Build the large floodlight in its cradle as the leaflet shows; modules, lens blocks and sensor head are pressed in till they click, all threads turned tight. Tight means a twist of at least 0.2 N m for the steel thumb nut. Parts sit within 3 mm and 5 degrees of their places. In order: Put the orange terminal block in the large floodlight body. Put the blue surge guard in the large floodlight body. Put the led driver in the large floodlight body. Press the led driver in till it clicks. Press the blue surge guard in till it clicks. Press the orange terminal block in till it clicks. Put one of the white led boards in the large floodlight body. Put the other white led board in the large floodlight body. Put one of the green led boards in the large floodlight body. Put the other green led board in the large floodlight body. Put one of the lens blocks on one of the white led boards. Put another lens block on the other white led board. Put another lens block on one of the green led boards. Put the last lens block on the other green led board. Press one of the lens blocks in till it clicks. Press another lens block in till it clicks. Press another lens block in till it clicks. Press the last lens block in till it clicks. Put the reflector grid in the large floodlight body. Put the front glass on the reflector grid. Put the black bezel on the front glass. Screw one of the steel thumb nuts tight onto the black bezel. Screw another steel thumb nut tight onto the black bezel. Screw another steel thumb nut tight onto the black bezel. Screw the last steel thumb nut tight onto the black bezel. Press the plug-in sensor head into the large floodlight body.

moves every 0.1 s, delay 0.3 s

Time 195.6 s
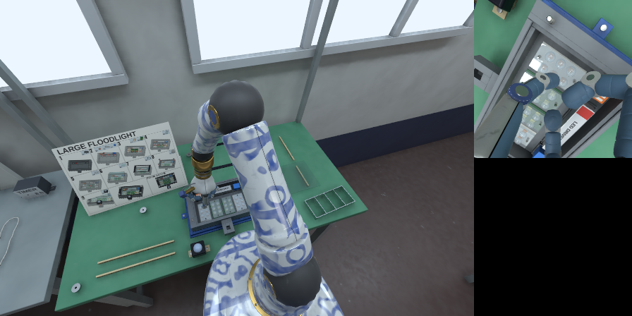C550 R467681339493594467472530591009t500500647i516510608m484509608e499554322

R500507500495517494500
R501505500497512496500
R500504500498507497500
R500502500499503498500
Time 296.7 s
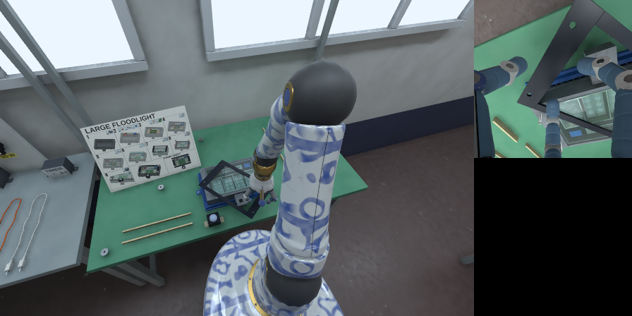C550 R521678348500600500417500556063t500460647i534520647m466519647e529542313

R500501500
R499504500
R498508500
R498510500
R499510500
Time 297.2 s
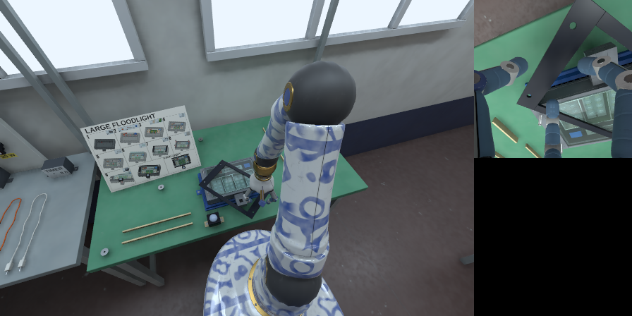C550 R521678348500600500417500556064t500460646i534520647m465519647e529542314

R500508500
R500505500
R500503500
R500502500
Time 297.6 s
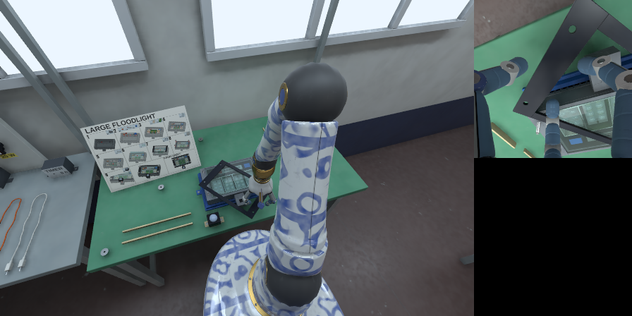C550 R520682348500600500417500556064t500460646i534520647m465519647e528544317

hold
hold
hold
R500500500499501497500t500505500i495497500m505498500
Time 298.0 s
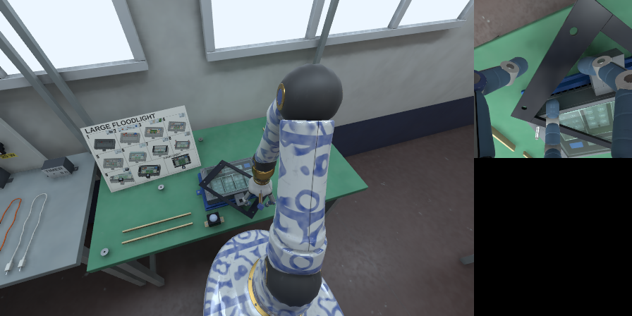C550 R520684348500600500417500556064t500460646i534520647m465519647e527545319

R499500501497501495500
Rm505498500
Rt500505500i495497500m505497500
Ri495497500m505497500
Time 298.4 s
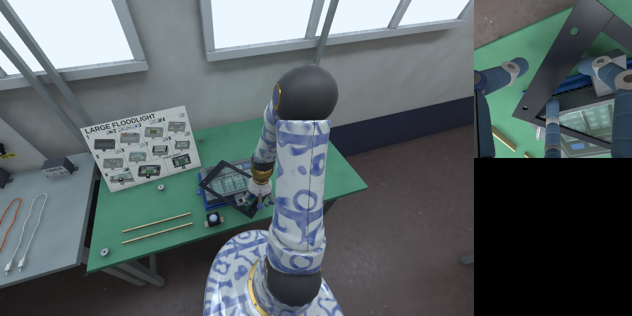C550 R520684348502600498418503557059t500462646i532519647m467519647e526545319

Rt500505500i495497500m505497500
Rt500505500i495497500m505497500
Ri495497500m505497500
Rt500499500i499500500m505497500
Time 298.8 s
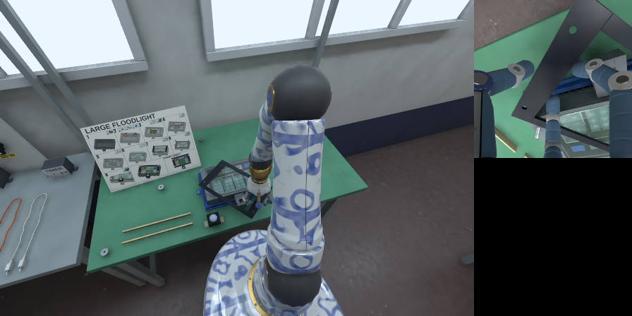C550 R520684348504600497418505557047t500468646i527515647m473516647e524546320

Rm505496500
Rm506496499
Rm506496499
Rt500505499i495496498m505496498
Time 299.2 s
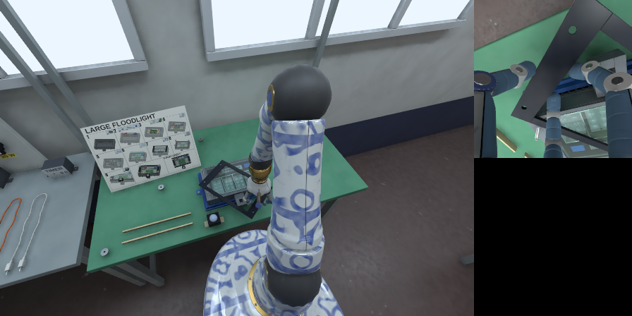C550 R520684348504600497418505557041t500469647i524514647m477514647e524546320

Rt500514496i485490493m513491493
R501499500t500522491i476485487m521486486
R501498500501500501500t500524490i477486487m523484485
R500497500t500525489i485486490m517484488
